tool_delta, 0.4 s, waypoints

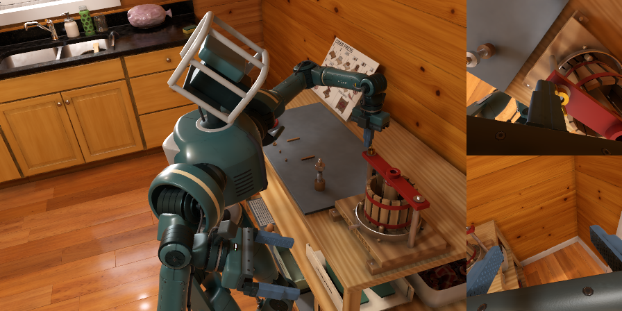R 42 608 529, 95 31 -3, -3 0 -100, 110. L 365 779 1173, 0 100 1, 63 1 -77, 0. Base. Camera 1047, -6 55 83, 99 10 0

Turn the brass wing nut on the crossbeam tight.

L498500492500500500500 B500500500
